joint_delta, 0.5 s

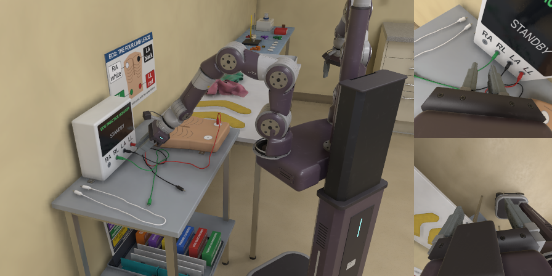R joints 43 9 11 106 0 46 38, 339 -451 211, 9 -9 -99, -98 -16 -8, 94. L joints 37 -5 69 81 60 -19 148, 403 527 112, 37 63 -68, 91 -39 13, 26. Torso joints 697. Base. Camera -763 977 805, 74 -48 -47, -54 -84 -1

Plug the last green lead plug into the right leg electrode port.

L514574397591806329476522
